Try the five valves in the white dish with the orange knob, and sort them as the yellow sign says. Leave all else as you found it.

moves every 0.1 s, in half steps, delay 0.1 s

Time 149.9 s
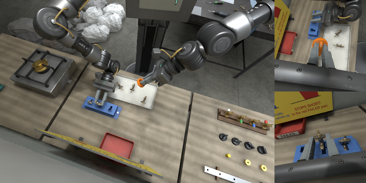C564 R457670306472536411405501530028e424590355 L511626318435576499530527592010e610546343

R500512500
R502512500
R500512502
R500512502
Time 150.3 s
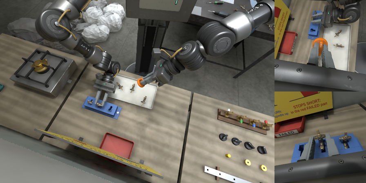C564 R457673306472536411405501530028e426591354 L511626318435576499530527592010e610546343

R500510500
R500510500
R500510500
R502512500
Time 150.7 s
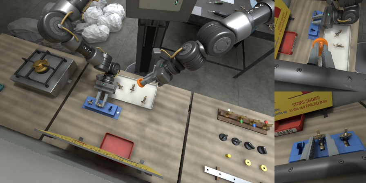C564 R457675306472536411405501530028e427592353 L511626318435576499530527592010e610546343

R502512500
R500508500
R500504500
hold
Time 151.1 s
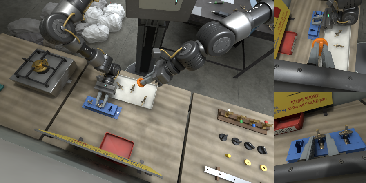C564 R457677306472536411405501530028e429593353 L511626318435576499530527592010e610546343

hold
R500500502500500500511
hold
R500500500
hold
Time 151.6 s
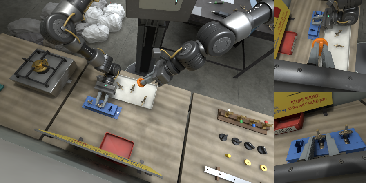C564 R457677306472536411405501530039e429593353 L511626318435576499530527592010e610546343

hold
R506484510506496494500e486480504 L518482498
R514456524512488484500e480442502 L546456498500500502500
R530434534516482478500e484410498 L568436498502500504500
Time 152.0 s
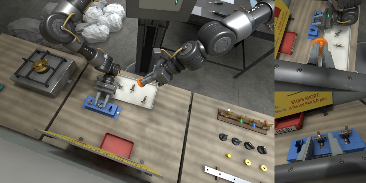C564 R457675307475539412404503528039e427588353 L514623317435576498529527592010e614543345

R550428534520480478487e502396496 L574430500502500506500
R574448528526478480500e512408496 L558446500
R600478521530474482500e500454502 L526476500
R616502513534474484500e500504500
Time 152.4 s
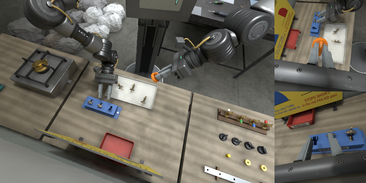C564 R469663314495555417402514515028e427572353 L527611317433574499528527592010e626538350

R620508511536478488500e522530488
R622508511536484494500e568518466
R622510515536494502500e618496457
R616516513534506508500e658480453
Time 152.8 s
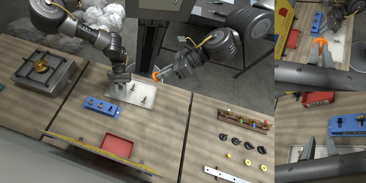C564 R493665316510574433402518506026e440575347 L526612317433574499529527592010e625538349

R604526511530522514500e682486465
R588538510526538518500e694504481
R576544510520552518500e700514501
R556536510512546514500e660508515
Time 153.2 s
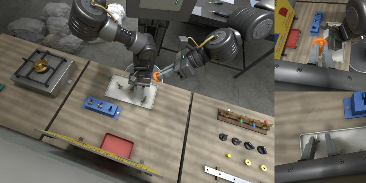C564 R514671318491586450404505527026e479574343 L526611317433574499529527592010e625538349

R530516508504524508500e580506512
Re524500504 L500496500
hold
hold
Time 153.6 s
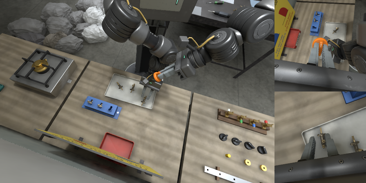C564 R520675320478587455409499542026e490575345 L527611317433574499528527592010e625538350

hold
hold
L504498502
R502500500 L504498502
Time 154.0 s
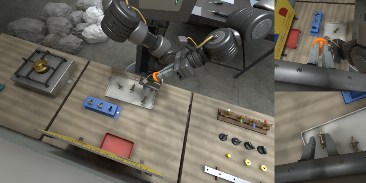C564 R520675320479587455409499542026e489575344 L527612317433574499528527592010e625538350

hold
hold
R500524500500506500500
R500546502498510500500
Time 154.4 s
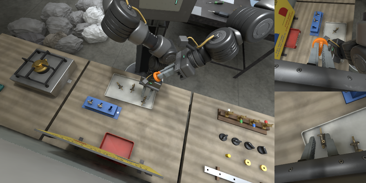C564 R520675319479587455409500542026e490576345 L527611317433574499529527592010e626538350

R500556502
R500548500
R500532500500502500500
R500516502
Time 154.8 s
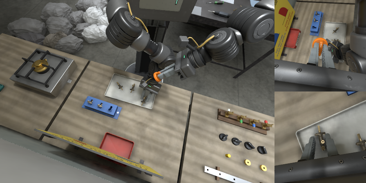C564 R520686320477586456411500546026e492585345 L527611317433574499528527592010e626538350

hold
hold
R500500500500500500474
hold
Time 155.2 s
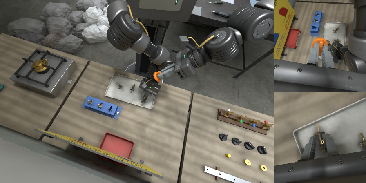C564 R520687320476587456412500547026e492586345 L527611317433574499529527592010e626538350

hold
L500500500
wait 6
R498498500
hold
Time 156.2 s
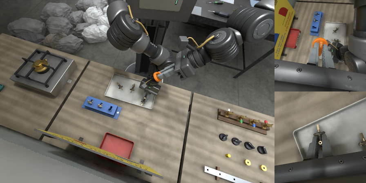C564 R520687320476587456412500547010e492586345 L527611317433574499529527592010e626538350

hold
hold
R498470500500486496500
R498442498500468490500
R496430496498448484500
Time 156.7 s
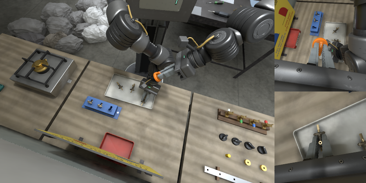C564 R520683320481587454409501541010e487580344 L527612317433574499528527592010e626538350

R492436496494434482500e374430491
R488444496490426480500
R486450496486426480500
R478458496480430480500
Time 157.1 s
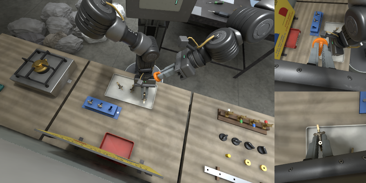C564 R518671319514585449401514495010e457569344 L527611317433574499528527592010e626538350

R470464494476434480500
R464470494472436480500e320546565 L484516502500500502500
R462470494466436478500e338558577 L454544502500500504500
R458470494460436478500e349580593 L432568500502500504500e470528478
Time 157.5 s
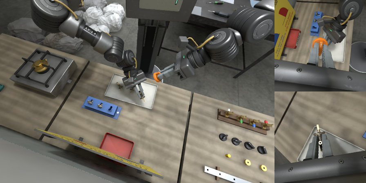C564 R512663318549572451417521449010e422577355 L525614317432574499528527592010e623541347

R452468492454438476500e371586599 L426576498502500506500e436556464
R446466492448440474500 L432576498502502506500e442568464
R448464496444444472500 L450570496500502506500e460566472
R450464498440448472500 L470566494500500506500e474560480
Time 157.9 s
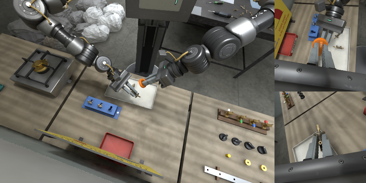C564 R503656316579546459450509414010e401590372 L510629317430571501528527592010e611553341

R450464498438452470500 L482562490502500508500e482558484
R456470500446462472500 L488550492502500506500
R472486500468478484500 L494528494
hold
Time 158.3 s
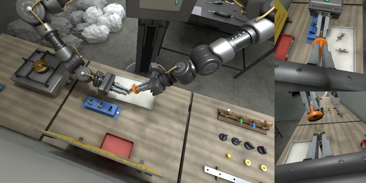C564 R493650316595515474477480405010e399597377 L506641315427568502527527592010e608563338

R502498502
hold
hold
hold
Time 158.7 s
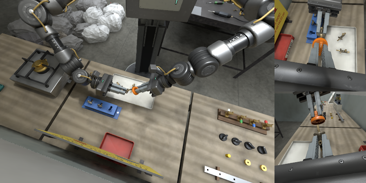C564 R493649316596514475478478405010e399597377 L506641315427568501527527592010e608562338

R498502498500500498500 L498500500
L496500500
hold
hold
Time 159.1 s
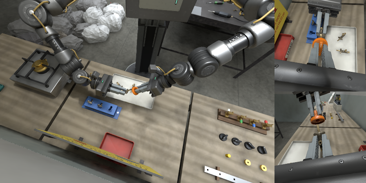C564 R493650316596513475478478405010e399598377 L506641315427568501527527592010e608563338

hold
L496500502502500506500
L490500504504500512500
L488500504506500516500
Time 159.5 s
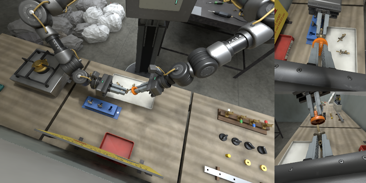C564 R493650316596513475478478405010e399598377 L505641315424565502526527593010e609565338

L488498504506502516500
L488498504506502518500
L486498504506500518500
L488502504506500514500
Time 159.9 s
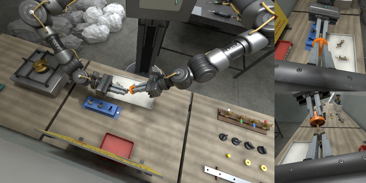C564 R493650316596514475478478405010e399598377 L502641316417555505524526594010e611572337

L492504502
L494502500
L494498498
L494498502
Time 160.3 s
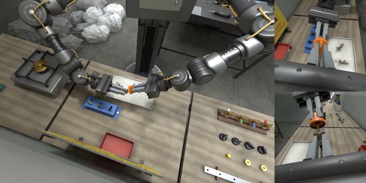C564 R492650316596514475478478405010e399598377 L501641316415553507523525594010e611575337

L494498506
L496500508
L494498504498500496500
L490496502498498490500
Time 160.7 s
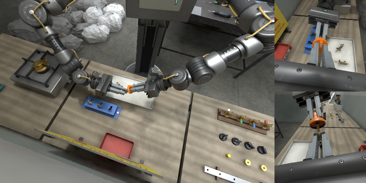C564 R492650316596513475478478405010e399598377 L500641317416554506523526594010e610574337

L488496504496496482500
L488498504494494474500
L492500504494494470500
L494502502494496472500
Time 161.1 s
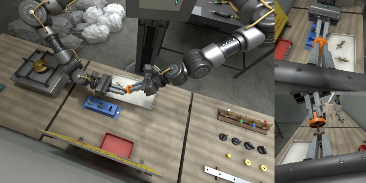C564 R492650316596513475478478405010e399598377 L499641317426568501524525594010e603564338

L496508500496496482500
L496510498498498492500
L496512498
L494514500
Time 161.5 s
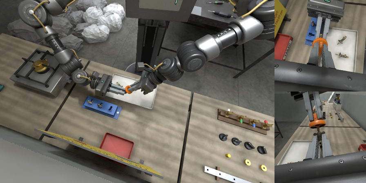C564 R492650316595515474478478405010e399598377 L498642317432574499525524594010e598561338

L492514500
L490514502
L488516502
L488518500
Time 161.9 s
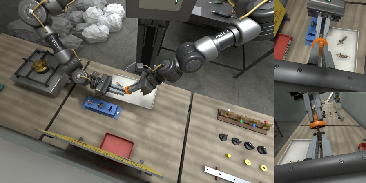C564 R491651316595516474478479405010e399597377 L497643317432574498524524594010e597562338

L488518500
L488516500
L486516502
L486518502
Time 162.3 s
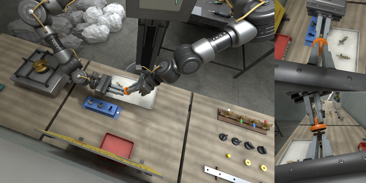C564 R491652316595516474477478405010e398597377 L496645316432574499525524594010e596563338

L484520502
L484522500
R500500500500500500500 L500500500500500500500
L504498502
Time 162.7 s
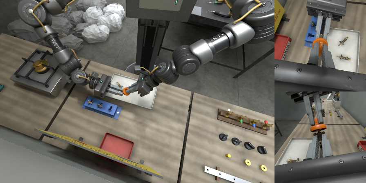C564 R490652316595517473477479405010e398597378 L495645316432573499525524594010e595564338

hold
hold
hold
hold
L500500502504494500500
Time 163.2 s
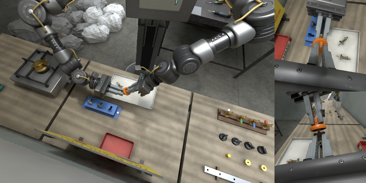C564 R490652316595517474477479405010e398597378 L496645316432573499524524594010e595564338

L500500502526466500500
L500500500552436502500
L502500500566420502500
L502500498566420502500
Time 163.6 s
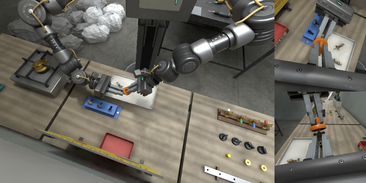C564 R490652316595517474478479405010e398597377 L496645316433574496488495599010e598568337

L502502500552438502500
L500502500534458502500
R500498500 L500500500524468502500
L500500500522472500500
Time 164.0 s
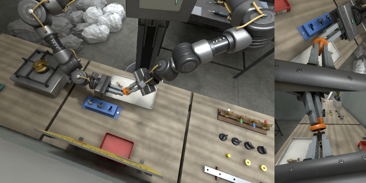C564 R490652316595517474478479405010e398597377 L496645316433574494456467584010e599572337

L502500500522472500500
L502502500524470500500e496502500
L500502500532460500500
L500502500540448500500
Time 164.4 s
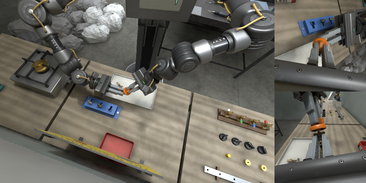C564 R490652316595517474478479405010e398597377 L496645316434575493440453564010e599573336

L500502500546444500500
L502502500546444502500
L502502500542448500500
L502502500536454500500
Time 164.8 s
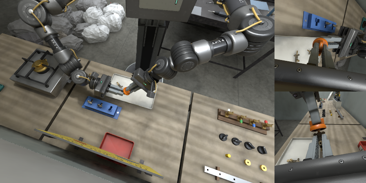C564 R490652316595517474478479405010e398597377 L496645316436576493424438520010e599578336

L500502500526468500500
L500502500516480500500
L500502500512484498500
L502502500512484498500
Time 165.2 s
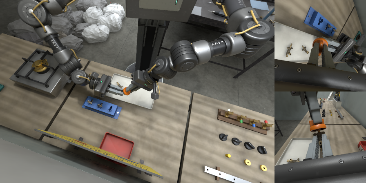C564 R490652316595517474478479405010e398597377 L496645316437577493423437498010e599580336

L502502500512484498500
L502502500512484500500
L500502500520474500500
L502502500528464500500
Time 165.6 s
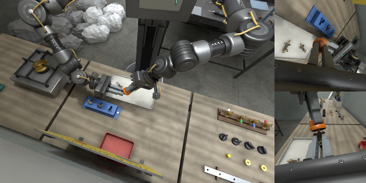C564 R490652316595517475479479404010e399597377 L496645316437578493424437482010e599581336

R500500500500500500500 L500500500494508500500
R500500500498502500500
hold
hold
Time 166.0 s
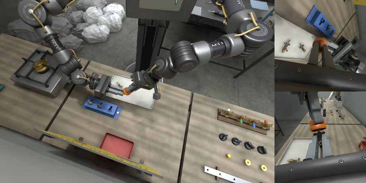C564 R491652316595517475479479404010e399597377 L496645316437577493424436487010e599581336

R500498500
L500500500492508500500
L500498500468536498500
L500498502446564498500
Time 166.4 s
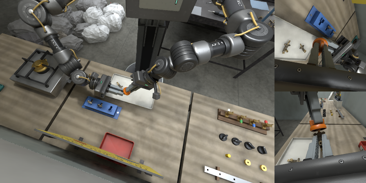C564 R490652316595517475478479405010e399597377 L496645316436577492423436500010e600580336

L500498502436578498500
L500500502434582498500e502468500
L500498502432582498500
L500498502432580498500
